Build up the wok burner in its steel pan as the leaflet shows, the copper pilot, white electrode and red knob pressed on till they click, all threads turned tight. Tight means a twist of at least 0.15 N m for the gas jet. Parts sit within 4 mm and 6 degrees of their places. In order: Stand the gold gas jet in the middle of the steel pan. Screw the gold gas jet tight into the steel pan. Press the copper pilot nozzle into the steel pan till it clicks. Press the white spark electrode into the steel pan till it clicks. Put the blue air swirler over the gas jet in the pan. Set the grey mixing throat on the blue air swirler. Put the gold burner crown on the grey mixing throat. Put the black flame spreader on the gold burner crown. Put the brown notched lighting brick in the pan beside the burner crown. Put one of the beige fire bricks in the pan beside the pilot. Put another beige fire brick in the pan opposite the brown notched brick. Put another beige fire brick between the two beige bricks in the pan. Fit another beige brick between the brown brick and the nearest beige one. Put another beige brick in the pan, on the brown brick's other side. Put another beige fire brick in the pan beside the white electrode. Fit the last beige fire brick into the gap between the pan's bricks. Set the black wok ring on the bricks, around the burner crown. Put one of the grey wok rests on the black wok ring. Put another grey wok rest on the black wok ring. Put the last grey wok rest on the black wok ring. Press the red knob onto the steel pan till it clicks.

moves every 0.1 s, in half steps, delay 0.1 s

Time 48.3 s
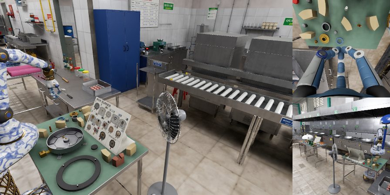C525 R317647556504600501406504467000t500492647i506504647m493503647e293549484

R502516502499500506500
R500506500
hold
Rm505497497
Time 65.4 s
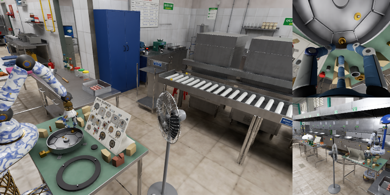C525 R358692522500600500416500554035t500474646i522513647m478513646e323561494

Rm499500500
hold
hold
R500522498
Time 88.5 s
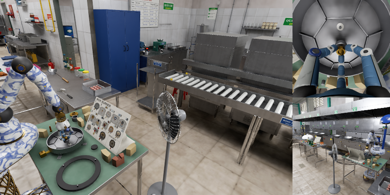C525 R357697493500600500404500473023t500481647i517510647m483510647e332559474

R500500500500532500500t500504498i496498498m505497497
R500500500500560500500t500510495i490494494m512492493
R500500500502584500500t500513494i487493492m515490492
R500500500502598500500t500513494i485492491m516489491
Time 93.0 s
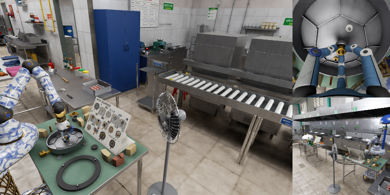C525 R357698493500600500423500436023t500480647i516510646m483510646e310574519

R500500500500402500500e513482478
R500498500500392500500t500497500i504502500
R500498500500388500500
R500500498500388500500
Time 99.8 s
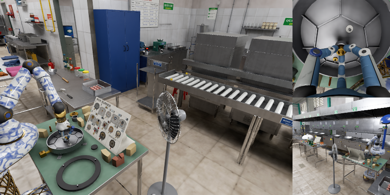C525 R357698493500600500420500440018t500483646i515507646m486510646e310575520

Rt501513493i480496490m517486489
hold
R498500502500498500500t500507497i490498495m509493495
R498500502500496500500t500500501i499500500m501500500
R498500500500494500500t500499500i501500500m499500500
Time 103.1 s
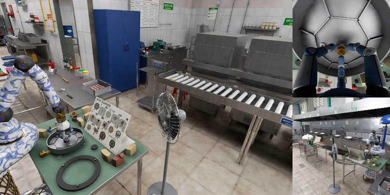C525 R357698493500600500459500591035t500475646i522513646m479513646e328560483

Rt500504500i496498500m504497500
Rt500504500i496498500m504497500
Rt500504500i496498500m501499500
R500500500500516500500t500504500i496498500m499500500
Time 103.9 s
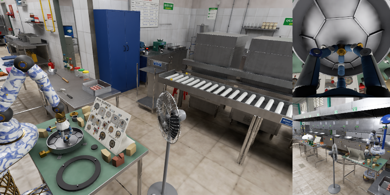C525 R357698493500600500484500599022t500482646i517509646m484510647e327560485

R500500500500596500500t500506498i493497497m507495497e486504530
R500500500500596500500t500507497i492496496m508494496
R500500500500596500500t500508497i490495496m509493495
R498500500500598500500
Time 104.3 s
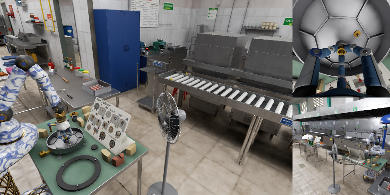C525 R357698493500600500550500586020t500482646i516508646m485509646e324560491

R498500500500596500500t500509496i488494495m511492495
R500500500502596500500t500510496i487494494m512492494
R500500500502596500500t500511495i486493493m513491493
R500500500500592500500t500512494i485493492m514491492e484510534
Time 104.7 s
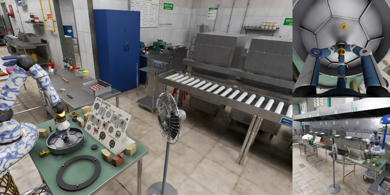C525 R357698493500600500594500533019t500483646i516508646m485509646e322562496

R500500500500580500500t500513494i484492492m514490492
R500500500500556500500i483493491m514488491
R500500500500526500500i483496492
Rt500514493i480497490m513484490
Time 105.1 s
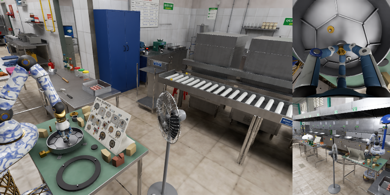C525 R357698493500600500597500477018t500483646i517505646m488511646e319563501

Rt500515492i478496489m515482488
Rt500516491i477496488m516481487
R500500500500512500500t500517491i476496487m516480487
R500498500500536500500t500518491i475496487m517480486
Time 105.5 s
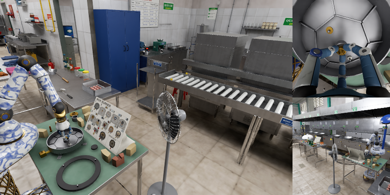C525 R357698493500600500597500474018t500484646i517504645m488511646e319563502

R500498500500540500500i474496487m517479486
hold
R500500498502506500500i474497486m516478485
hold
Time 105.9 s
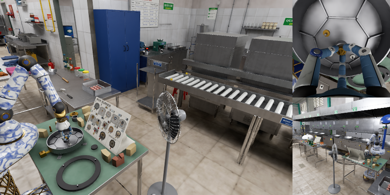C525 R357698493500600500589500455017t500484646i516504645m488511646e318564504

R500500498500502500500i474498486m516477485
hold
Rt501517491i473499486m515476485
R500500498500514500500
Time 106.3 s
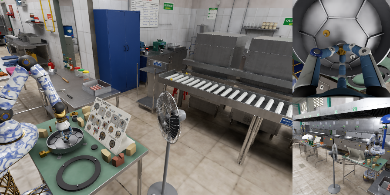C525 R357698493500600500589500455017t500484646i516504645m488511646e318564503

R500500498500536500500
R500500500500540500500t501517491i472501486m515475485
hold
R500498498500508500500t501517490m514473484
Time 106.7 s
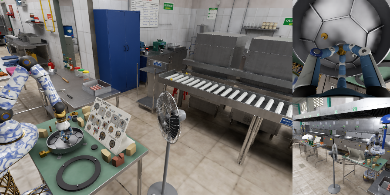C525 R357698493500600500579500438017t500484646i516504645m488511646e318565505

hold
Rt501518490i472502486
R500498498500498500500t501509496i485500494m509487493
R500498498500490500500t500501500i500499500m501501500
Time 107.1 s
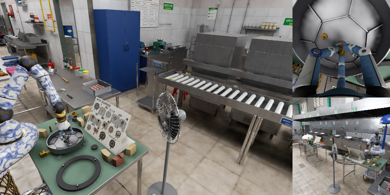C525 R357698493500600500578500438017t500484646i516504645m486509646e317565505

R500498498500484500500t500499500i501500500m500502500
R500498498500482500500t500499500i501501500
R500498500500486500500t500499499i501502499m499501499
Rt500498499i501502499m498501499
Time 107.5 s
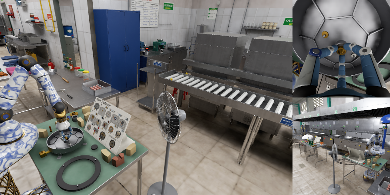C525 R357698493500600500585500447022t500481646i519505646m486512646e318564504

Rt500492500i506507500m492503500
Rt500492501i505507501
Rm494502501
Ri501503501m497500501
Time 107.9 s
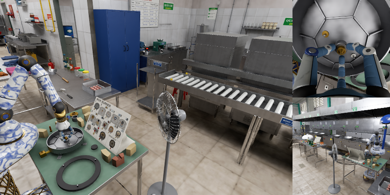C525 R357698493500600500586500448036t500473646i523511646m479514646e318564504

hold
R500490500m499500500
R498472500m499500500
R489454508500492500500
R472442520500482500500e429466483
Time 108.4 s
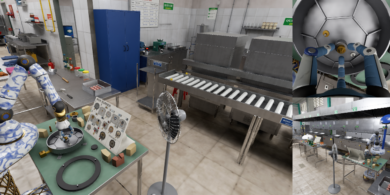C525 R357695493500600500586500448039t500472647i524513647m477514647e315563503

R454450534498470500500t500502500i498499500m501499500e421468481
R436474549496456501500t500506498i493496497m507496497e429476485
R427492556494448501500t500502500i498499500m502499500e440484492
R423498561494446501500t500502499i497499499m502498499
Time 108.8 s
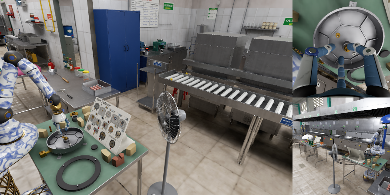C525 R348686500501600499595499467034t500475646i521512646m478513646e301556499

R423500561494448501500t500508497i489494496m510494496
R423500559494448503500t500500501i499500500m500500501
R423500559496448503500t500505498i493496497m507496497
R423500559496446503500t500497502i506503503m496503503
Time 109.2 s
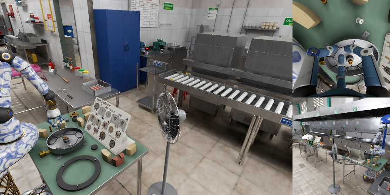C525 R332686512502600494600499506020t500480645i514508644m484509644e289555499

R423498559497446505500
R425498559495448505500
R434506551497456505500
R449522539497464505500m499500500
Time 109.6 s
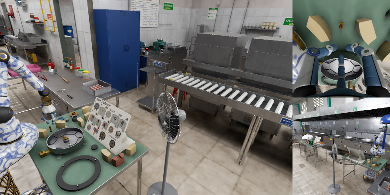C525 R316686524503600491590501543028t500478646i519511647m481511647e281555499

R469532524499478504500
R487534510500490502500
R496526501
R500512498
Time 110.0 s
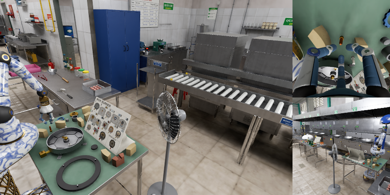C525 R308691530503599490581504559030t500477647i520511647m480511647e278559505

hold
hold
hold
hold
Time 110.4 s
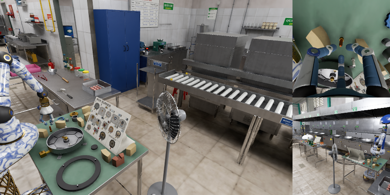C525 R308693530503600490581504559030t500477647i520511647m480511647e279560506

R500524498
R497548494
R497556496
R499546496t500503500i497499500m502499500
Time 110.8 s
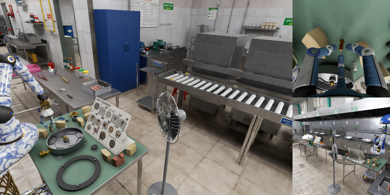C525 R308700529503599490581504559030t500477647i520511647m480511647e280562511

R502528498t500505500i495498500m504498500
R500512500t500505500i495497500m504498500
R500502500t500505500i495497500m504497500
Rt500505500i495497500m504497500
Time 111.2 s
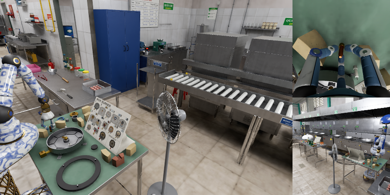C525 R307705529502599490581504559020t500482647i516509647m484509647e283566516

Rt500505500i495497500m505497500
Rt500505500i495497500m505498500
Rt500505500i495497500m505498500
Rt500500499i499499499m505497500
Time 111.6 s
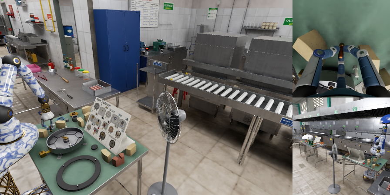C525 R308705529502600490581504559010t500488647i511507648m489507647e283566516

Rt500507496i490494494m508495495
Rt500519489i476486482m522487483
R500496500t500524486i471484477m526485478
R500480500i472484478m525486480
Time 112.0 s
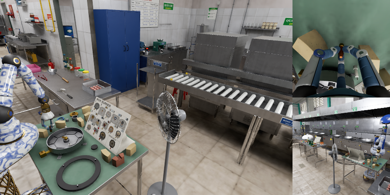C525 R308705529502600490581504559006t500489646i510506647m491505646e283566516

R502460500t500521487e476478469
R511430492
R526410482t500522486i471482476m526485479
R554416464502500500500t500525483i468481472m529483475
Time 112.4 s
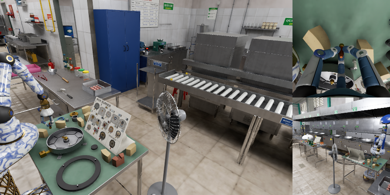C525 R309694528502600491581503559006t500490646i510506647m491505646e280561509

R578440447502500502500t500528481i465479468m532482471
R592468437502500502500t500529480i464478466m533481469
R597488430502500500500t500528480
R599496428504500499500
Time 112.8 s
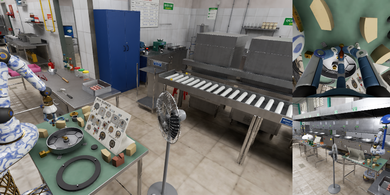C525 R323683519501600494580503559005t500490646i509506647m491505646e287553494

R596502432
R579514443502500498500
R557528458
R531534478500500498500
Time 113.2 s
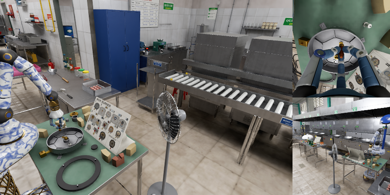C525 R343685505501600497580502559005t500490646i509506647m491505646e299553493

R513532490
R504518497
R500506498
Rt500524485i470480474m529485476
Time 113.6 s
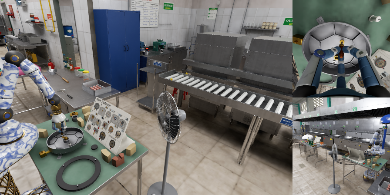C525 R346690503501600496580502560005t500490646i509506647m491505646e306556497

Rt500520488i473482479m525487481
Ri473482478
hold
hold
R498508502502500500500
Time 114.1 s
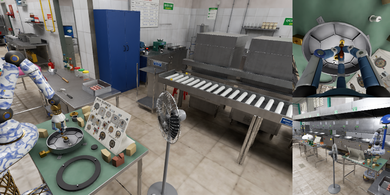C525 R346690502501600496580501559005t500490646i510506647m491505646e306556497

R497514505504500499500
R500514502
R504510497
R504508497
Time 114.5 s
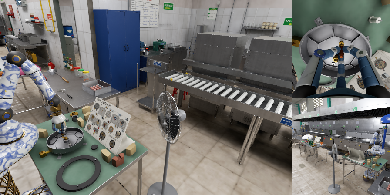C525 R346692503501600498580500559005t500490646i510506647m491505646e308557497

R504508497
R502508500
R498506502
Rt501522486i471481476m527486479
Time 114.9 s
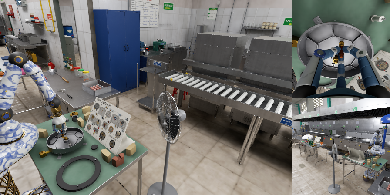C525 R346694503501600498580500559005t500490646i510506647m491505646e311558498

Rt501525484i468480472m530484475
Rt501527481i466478467m532483471
Rt501528480i464477465m534482469
R500504500t501528480
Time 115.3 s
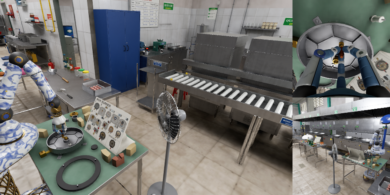C525 R346694503501600498580500559005t500490646i510506647m491505646e311558498

R500510500t501528480
R500516500
R500518500
R498520500
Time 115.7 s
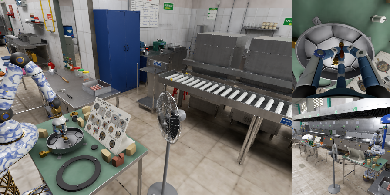C525 R346696503501600498580500559005t500490645i510506647m492505645e312559498

R500516500
Ri464479466m533480469
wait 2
R498508502
R498504502
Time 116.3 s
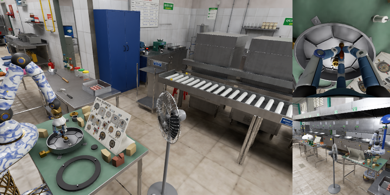C525 R346697503501600499580500559005t500491645i509506646m491505645e313559499

R498500502
R498496502
hold
R500496500
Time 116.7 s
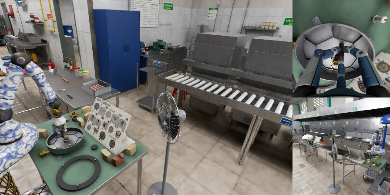C525 R346697503501600498580500560005t500490645i509506646m491505646e312559499

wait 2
R500500500t500515492i479488486m519489487
R500502500t500501500i499500500m501500500
Rt500499500i501500500m499500500e497502506
Rt500499500i501500500m499500500
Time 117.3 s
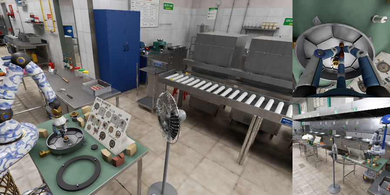C525 R346696503501600498580500559008t500489646i511507647m490506646e313559499

Rt500498499i501500499m499500499
Rt500498499i502501499m499501499
Rt500493500i506504499m494504500
Ri506503500
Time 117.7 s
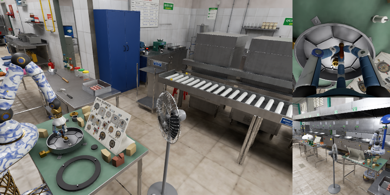C525 R346697503501600498580500559012t500486645i513508646m488507646e312559499

Ri504502500
hold
R500498500
R498484500
